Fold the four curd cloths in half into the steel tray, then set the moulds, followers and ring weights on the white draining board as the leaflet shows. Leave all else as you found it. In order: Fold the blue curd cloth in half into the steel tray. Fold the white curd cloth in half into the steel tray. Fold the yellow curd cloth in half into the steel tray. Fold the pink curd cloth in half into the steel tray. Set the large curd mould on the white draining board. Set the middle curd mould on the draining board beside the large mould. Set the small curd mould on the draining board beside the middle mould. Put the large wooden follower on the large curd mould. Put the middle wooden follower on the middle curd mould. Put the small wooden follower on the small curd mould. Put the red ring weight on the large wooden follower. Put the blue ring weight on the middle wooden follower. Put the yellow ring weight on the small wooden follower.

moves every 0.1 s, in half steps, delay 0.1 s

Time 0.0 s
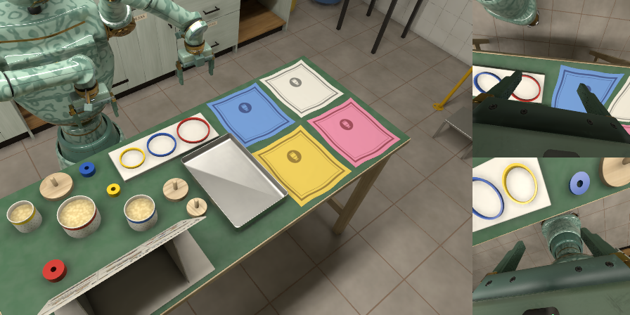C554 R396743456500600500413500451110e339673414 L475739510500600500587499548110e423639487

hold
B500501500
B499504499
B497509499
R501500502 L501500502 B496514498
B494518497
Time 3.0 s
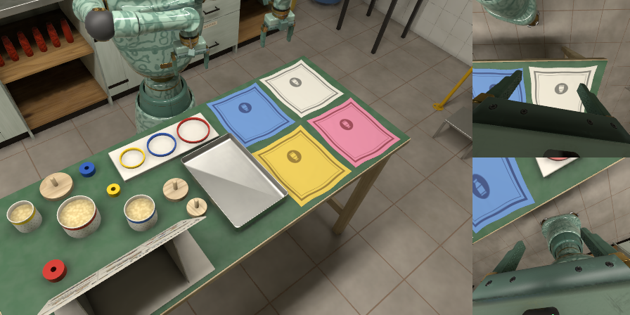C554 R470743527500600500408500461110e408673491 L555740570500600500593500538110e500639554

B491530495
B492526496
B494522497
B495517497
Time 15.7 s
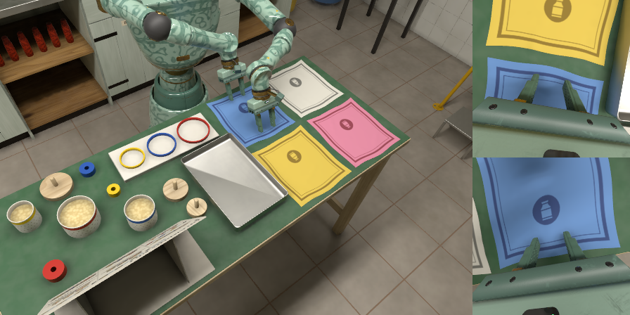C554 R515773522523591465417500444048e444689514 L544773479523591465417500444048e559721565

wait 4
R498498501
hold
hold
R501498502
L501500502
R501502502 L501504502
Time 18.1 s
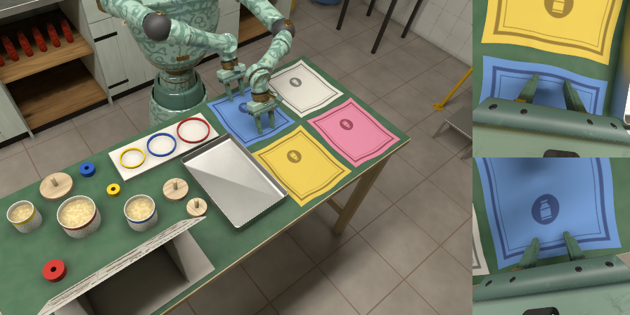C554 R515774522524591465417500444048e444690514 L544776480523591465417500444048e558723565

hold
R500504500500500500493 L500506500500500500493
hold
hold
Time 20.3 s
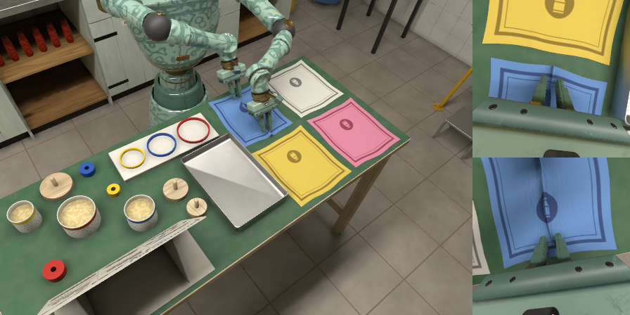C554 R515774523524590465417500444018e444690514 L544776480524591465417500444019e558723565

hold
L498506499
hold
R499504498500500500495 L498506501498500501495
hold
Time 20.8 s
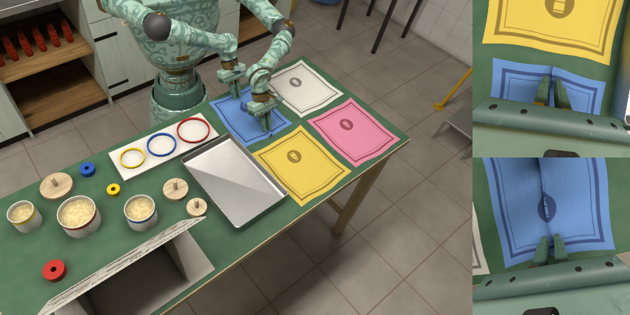C554 R515774523524591465417500444006e444690514 L544776480524591465417500444006e558723565

R499506498500500500503
hold
R498504499501500502495 L498506501502500501495
hold
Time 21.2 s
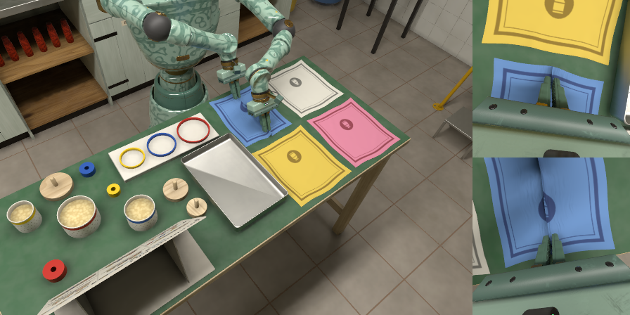C554 R515774523524590465417500444006e444690514 L544776480524590465417500444006e558723566

R500504500
L500506500500500500500
hold
hold
hold
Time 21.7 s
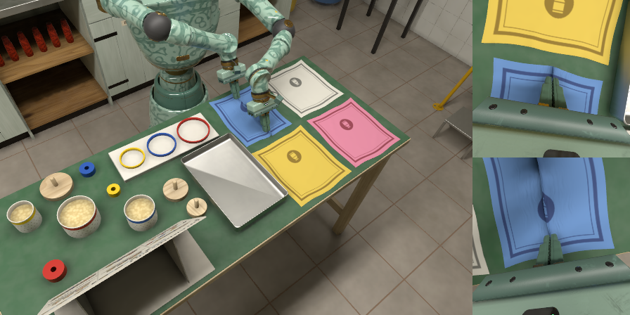C554 R514774522523591465417500444002e444690514 L544776480524591465417500444002e558723565

hold
R500498500 L500500500
R500490500 L501492502
R500482500500498500500 L501482502
R500474500 L501474502
R498470501 L501470502
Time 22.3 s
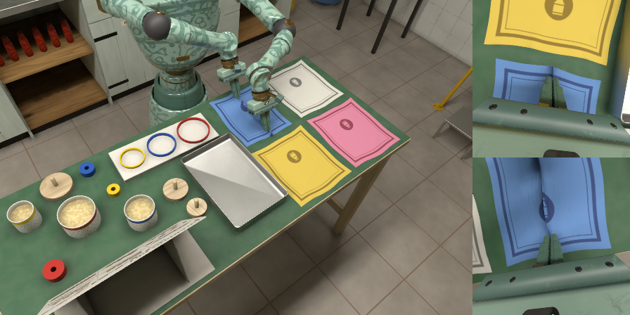C554 R515771522524591465418500443002e444688514 L544774480523591465417500444002e559722566

R500466500 L500466500500498500500
R500464500500498500500 L500464500
R500462500 L501460502
R498460501 L501458502
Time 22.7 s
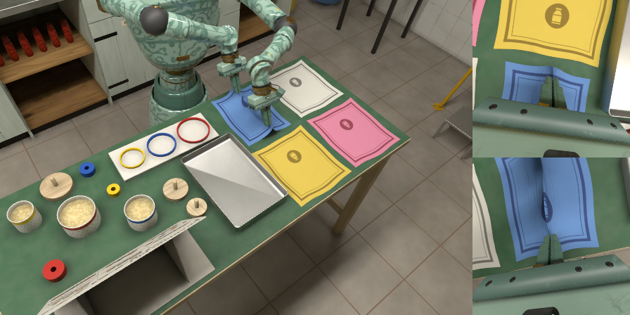C554 R515764522524591465418500443002e442684514 L544767480524591465418500443002e559719565

R498458501 L501458502500498500500
R499458498500498500500 L501458502
R499456498 L501458502
R499458498500498500500 L500458500500498500500
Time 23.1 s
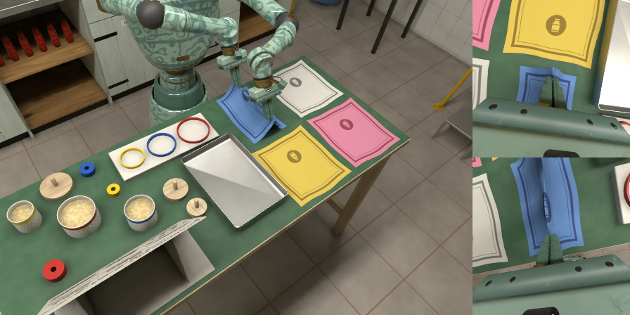C554 R514756522524591466419500442002e440678514 L545758480524591465418500442002e560715565

R500460500 L500460500
R500464500500498500500 L502462501
R499466498 L502466501500498500500
R499468498 L502468501
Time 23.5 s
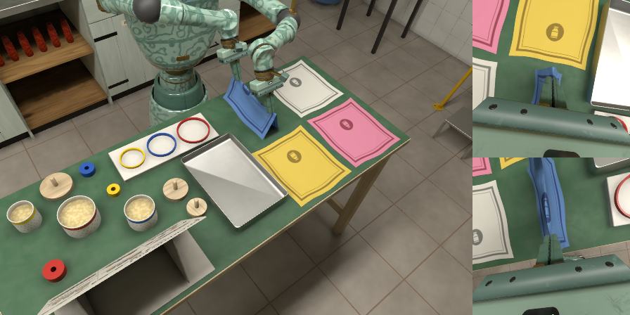C554 R514748522525591466419500441002e438673514 L545750480524591466419500442002e561711564

R499472498 L500472500
R498478501 L500478500
R500482500500498500500 L500482500
R500490500
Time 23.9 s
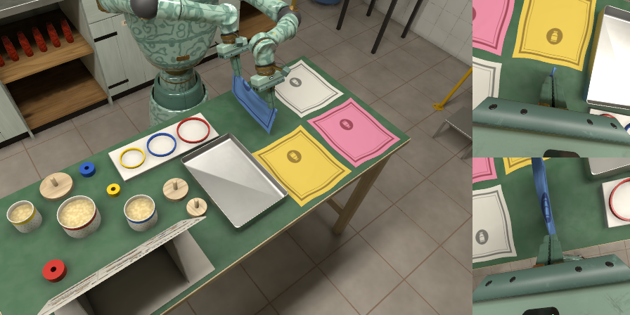C554 R514742521525591466420500441002e437670515 L545745480524591466419499441002e561707563

hold
hold
hold
hold
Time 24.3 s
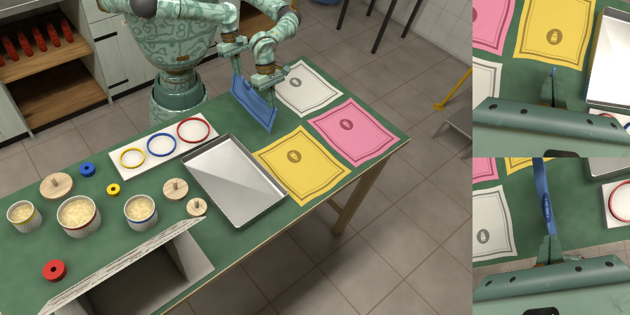C554 R514741521525591466420500440002e436669515 L545744480524591466419500441002e561707563

hold
hold
hold
hold
B501499500
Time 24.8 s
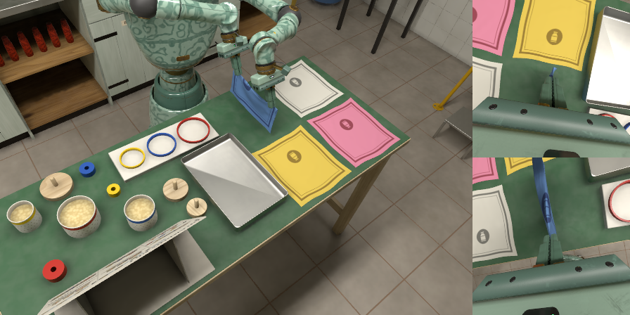C554 R514742521525591466420500440002e436669515 L545744480524591466419500441002e561707563

B503499500
B505498500
B507497500
B509495500
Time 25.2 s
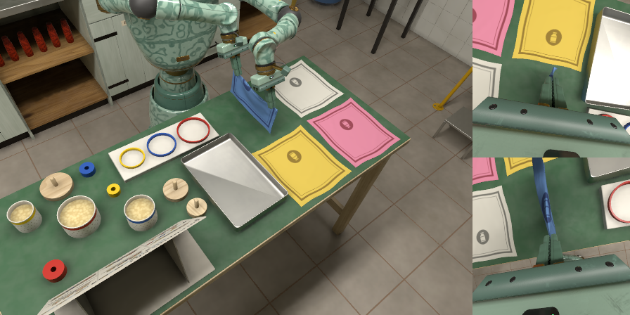C554 R514742520525591466420500440002e436669513 L545744478524591466419499441002e561707561

B512494500
B514494500
B515493500
B516492500
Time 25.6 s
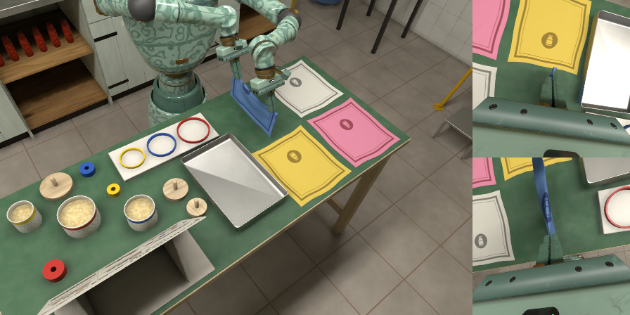C554 R514741515525591466420500440002e436669508 L545744473524591466419500441002e560707557

B518491500
B520491500
B521491500
B522490500
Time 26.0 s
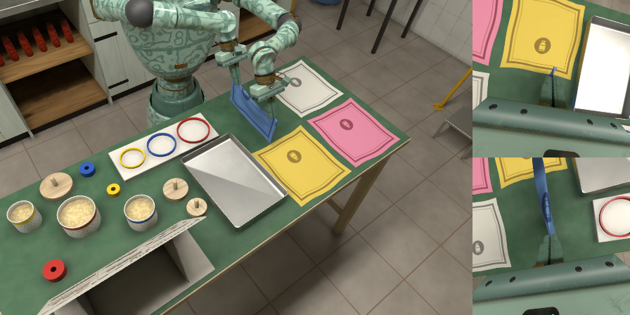C554 R513741507525591466420500440002e435669500 L544744465524591466419500441002e560707549

B523489500
B524489500
B525489500
B525488500
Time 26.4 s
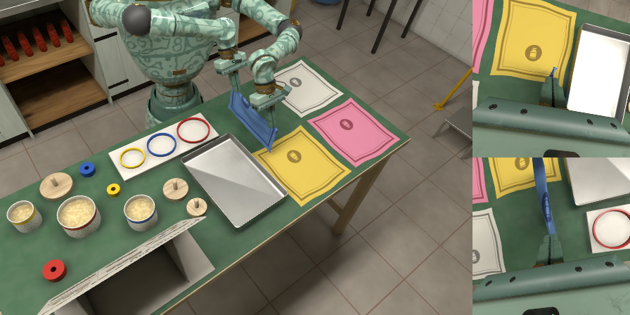C554 R513741496525591466420500440002e435669490 L544744455524591466419500441002e559707538

B525488500
B525488500
B525488500
L501498502 B525488500
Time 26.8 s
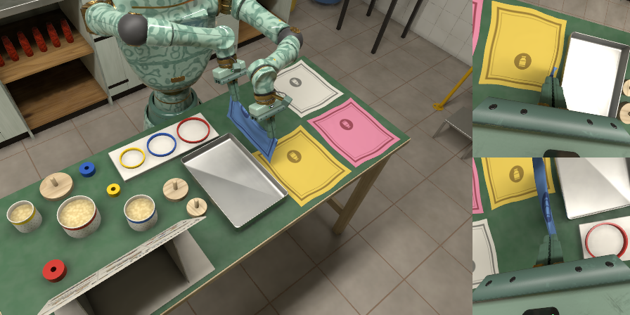C554 R512742485525591466420500440002e434669478 L543744443524591466419500441002e559707527

B524489500
B523490500
B522490500
B521490500
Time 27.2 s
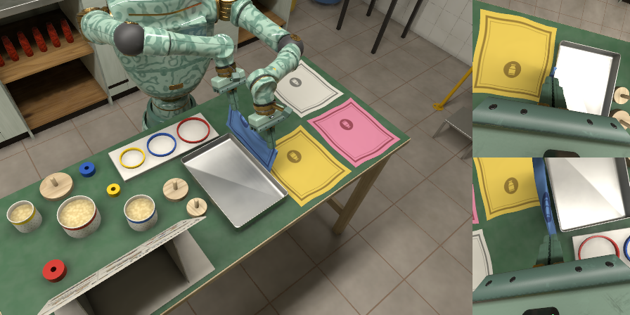C554 R511742472525591466420500440002e433669464 L542744431524591466419500441002e558707513

B520490500
B519491500
B517492500
B515493500
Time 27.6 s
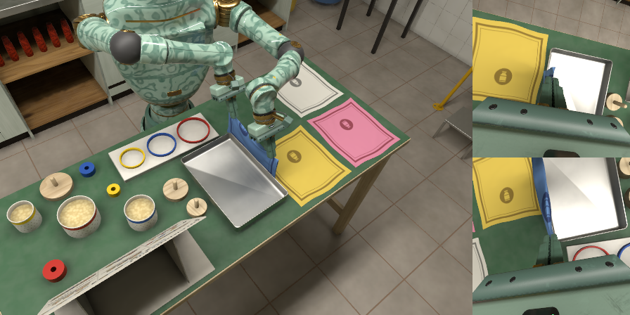C554 R511742464525591466420500440002e433669457 L542744422524591466419500441002e557707506

B514494500
B512495500
B510496500
B507496500
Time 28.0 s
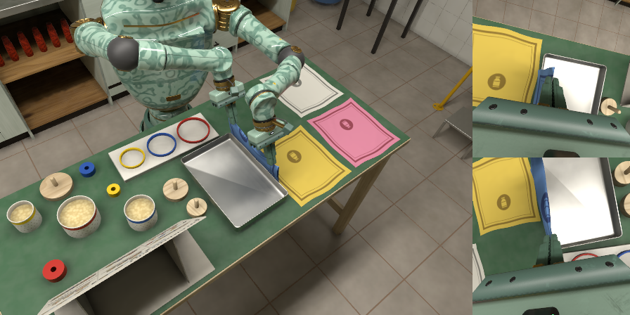C554 R510742458525591466420500440002e433669451 L541744416524591466419500441002e557707500

B505497500
B503498500
hold
hold
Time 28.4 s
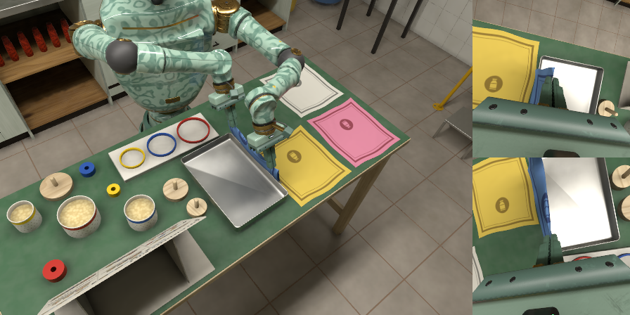C554 R510742455525591466420500440002e432669448 L541744413524591466419500441002e557707497

hold
hold
hold
hold
hold
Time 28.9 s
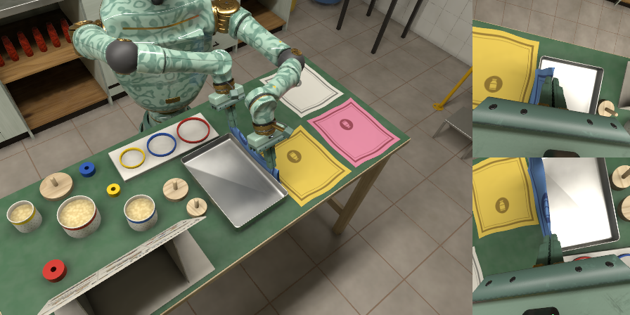C554 R510742455525591466420500440002e432669448 L541744413524591466419500441002e557707497

R497500497 L497500497
R494504493 L494502493
R491506490501500498500 L491504490501500498500
R490506488 L490506488
R488506487 L490506486
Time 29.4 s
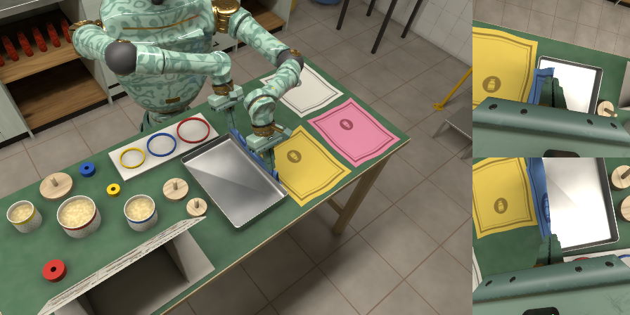C554 R509742454526591467420501440002e431670447 L540745412525591466419500441002e555707495

R488508487501500498500 L487508485501500498500
R486510485 L487508485
R483512484501500498500 L483510484501498496500
R481514484501502498500 L481512484
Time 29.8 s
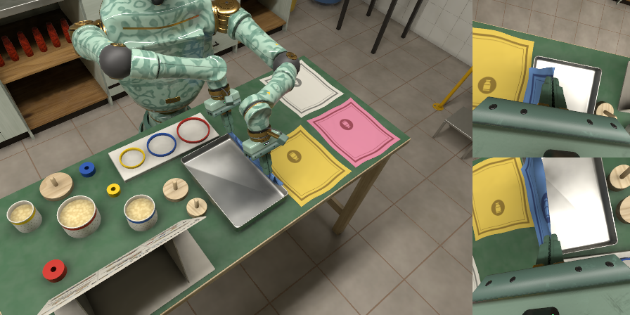C554 R506745450527591468420503440002e427671443 L538747408527591468419502441002e551708491

R481514484503502497500 L481514484501500496500
R479516485503500497500 L479516485503500495500
R477516486503500495500 L477516486503500495500
R475518486503500495500 L475518484503500495500
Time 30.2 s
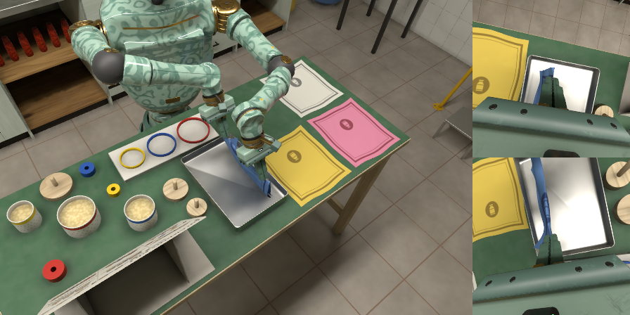C554 R503747447529591469420505441002e423673441 L534750405529590469420505440002e547708488

R477520486503500495500 L477518484503500495500
R477522486505500496500 L477520486503500497500
R477522486505500495500 L477522486503500497500
R477522486503500495500 L477522486503500495500
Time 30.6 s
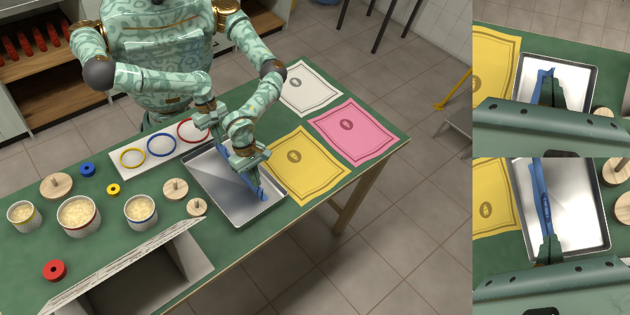C554 R498752444532590471420510441002e417676437 L529754402532590471420509441002e540710484

R479524485503500495500 L477522486503500495500
R480524487503500497500 L479524485503500495500
R480524487503500495500 L482524486503500495500
R480524489503500495500 L482524486503500495500
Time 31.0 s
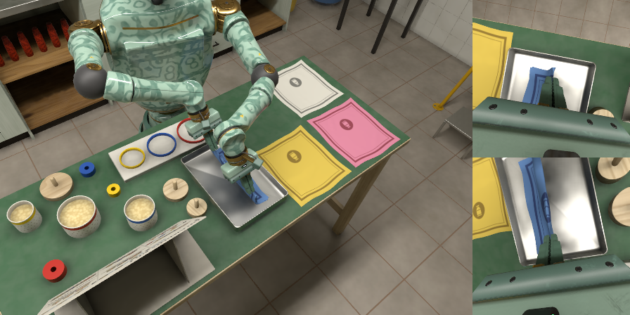C554 R494757440535590473420514441002e412680433 L525759399535590474421514441002e533711480

R482524488503500495500 L482522488503500495500
R485524490503500497500 L483524490503500495500
R485524492503500497500 L485524490
R485522492503500495500 L485522492501502498500
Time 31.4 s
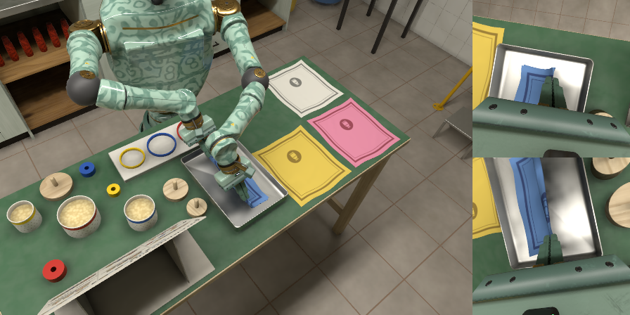C554 R490762438538589475421517442002e407684431 L521764396538589476421518441002e525713477

R488520493503500495500 L487520491503502495500
R488518493503500497500 L490518492
R490518494 L488516493501500498500
R490516494501500498500 L490514494
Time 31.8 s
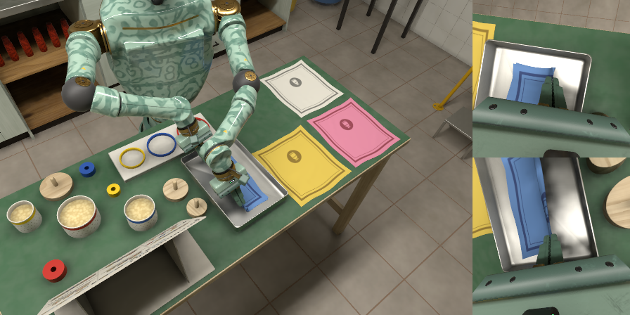C554 R488767436540589477421521442002e402688429 L519769394540589477421521442002e518714475

R493514496 L493514496501500498500
R493512496 L493512498
R495510497 L495510497
hold
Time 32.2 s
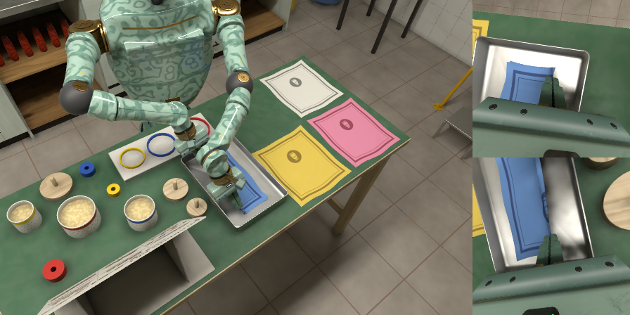C554 R486770434541588478422522442002e401691429 L517772393541588478421522442002e513715474

hold
hold
R499498502500500500514 L498498501500500500514
R499496502501500498530 L498498501500498500530
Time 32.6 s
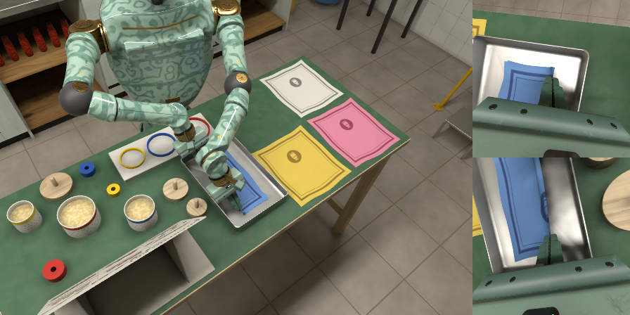C554 R486771434541588478422522442004e400691429 L517773392541588478421522442009e512715474

R498494501 L498496501
R496494501500500500516 L496492501500500500516
R496490501 L496488501
R497486503 L497486503
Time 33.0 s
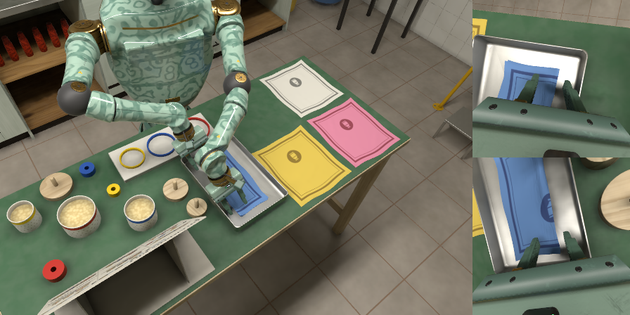C554 R485770434542588478422523442048e399691428 L516772392541588478422522442048e511714474

R495480505 L495480505
R496474507499500502500 L496474507499500502500
R498466509497500505500 L499466511497500503500
R501462510495498505500 L501462512497500505500
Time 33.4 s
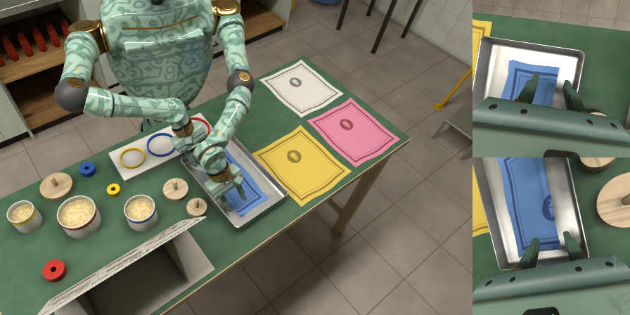C554 R484765435541589478421522442048e399688429 L515768393541589478422521442048e514713474

R501462512495500505500 L504460513495500505500
R504464513495500505500 L504462515495500505500
R511464518496500507500 L510462520496500507500
R517462522496500507500 L517464522496500507500e552484517
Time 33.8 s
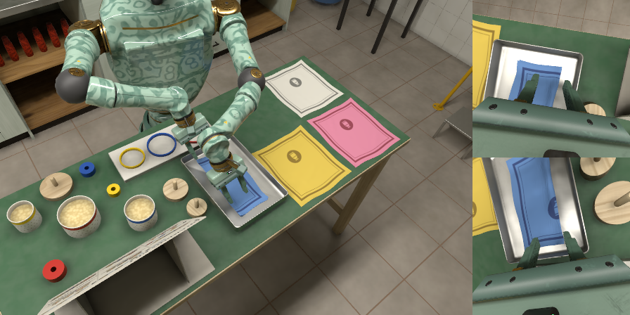C554 R485758438537589475421516441048e401681430 L516760396537589474421516441048e523712476

R526462528494500508500 L526464526496500507500
R533464530494500508500 L533464530496500507500
R540466532494500508500 L541468534494500508500
R545470535495500505500 L546472537494500508500
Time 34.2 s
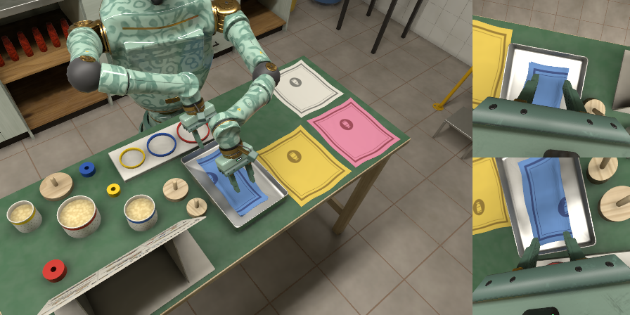C554 R491750444532590471420509441048e409674434 L522752402532590471420509441048e535709481

R547478537495500505500 L547478537496500507500
R551480536495500505500 L549482536497500505500
R549486534495500505500 L549486534497500505500
R543492529495500505500 L546490531497500505500
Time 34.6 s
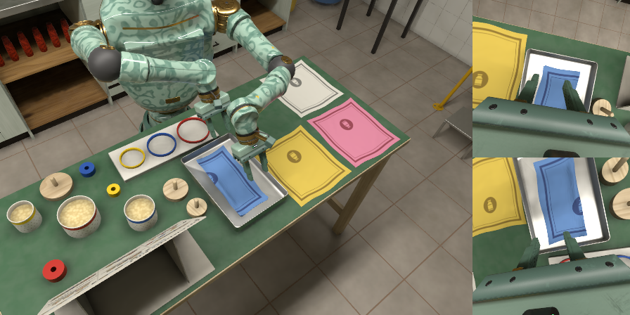C554 R502746452527591468420503441048e425670443 L533748410527590467420503441048e551709491

R538494525 L538494525497500505500
R533496520499500502500 L530498519
R518498512498500501500 L517500510
hold
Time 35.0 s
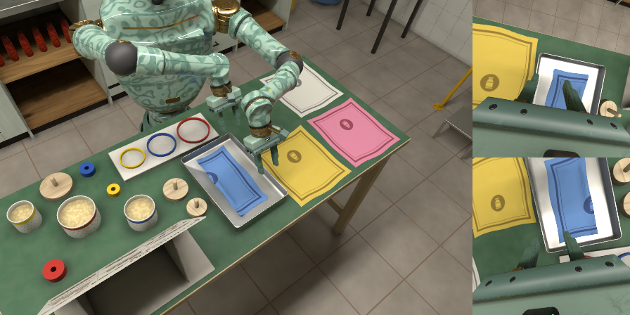C554 R509745456525591467419500441048e432670447 L540747414525591466419500441048e556709496

hold
L498498501
hold
B498502500
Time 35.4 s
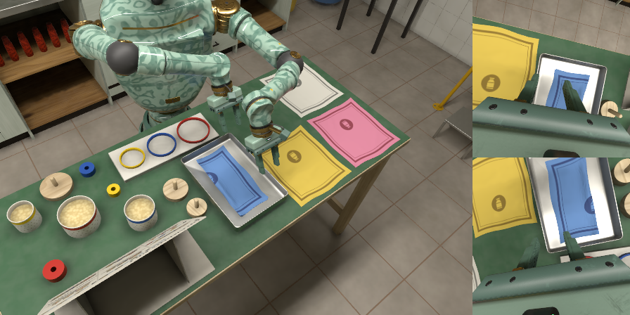C554 R509745456525591466420500441048e432670448 L540747414525591466419501441048e556710497

B496505500
B493510500
L501498504 B489514500
B486517500
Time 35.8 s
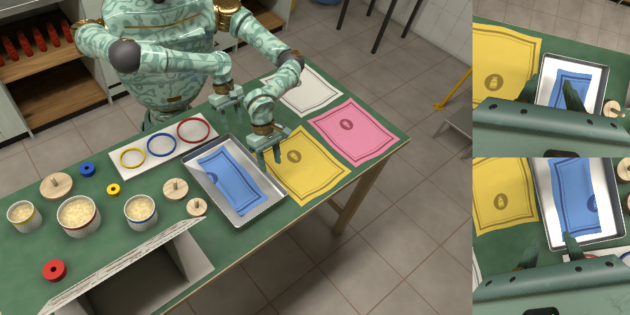C554 R511745460526591466420501441048e435670452 L542747418526591466419501441048e558709501

B483520500
B480524499
B477528499
B476531500
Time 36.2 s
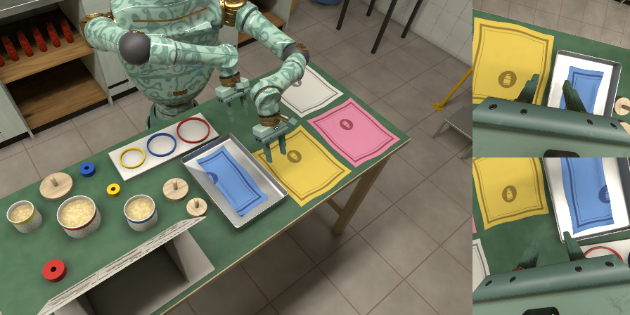C554 R516745469525591466419501441048e439670460 L547747427525591466419501441048e563709508

B473534500
B471536499
B470537499
B468540500
